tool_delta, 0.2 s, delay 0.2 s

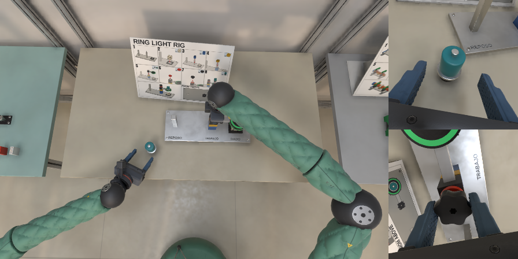R 89 934 301, -1 100 0, -4 0 -100, 42. L -210 1009 146, 37 55 75, 90 -1 -44, 70. Base. Camera 1106, 1 97 25, 100 -1 0

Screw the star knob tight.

R500499501500500513514 L500500500 B500500500
